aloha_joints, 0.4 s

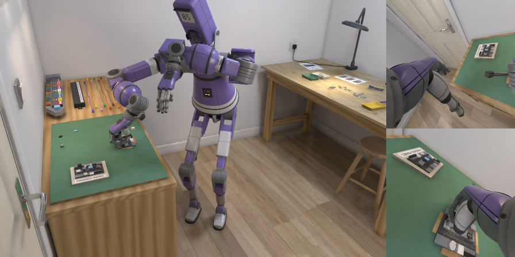R joints 102 50 -82 106 41 -98 107, 548 -268 20, 0 0 -100, 60 -80 0, 0, tips 18 40 105, 20 50 106, 7 44 70, -10 41 62. L joints 132 16 -78 99 66 -98 79, 532 -39 251, 0 0 -100, -100 0 0, 96, tips 15 12 123, 21 -106 124, 4 -106 125, -13 -107 122. Torso joints 365. Base. Camera 1662 457 766, -84 -28 -46, -32 95 0
[2.308, 0.282, -1.356, 1.729, 1.153, -1.709, 1.371, 1.00, 0.015, 0.012, 0.123, 0.021, -0.106, 0.124, 0.004, -0.106, 0.125, -0.013, -0.107, 0.122, 1.778, 0.880, -1.431, 1.856, 0.721, -1.719, 1.871, 0.00, 0.018, 0.040, 0.105, 0.020, 0.050, 0.106, 0.007, 0.044, 0.070, -0.010, 0.041, 0.062, 0.365, 0.000, 0.000, 0.000]

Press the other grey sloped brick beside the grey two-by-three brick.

[2.304, 0.277, -1.360, 1.713, 1.150, -1.702, 1.362, 1.00, 0.015, 0.012, 0.123, 0.021, -0.106, 0.124, 0.004, -0.106, 0.125, -0.013, -0.107, 0.122, 1.752, 0.866, -1.465, 1.815, 0.698, -1.667, 1.885, 0.00, 0.019, 0.054, 0.097, 0.022, 0.038, 0.098, 0.006, 0.044, 0.065, -0.010, 0.041, 0.057, 0.365, 0.000, 0.000, 0.000]
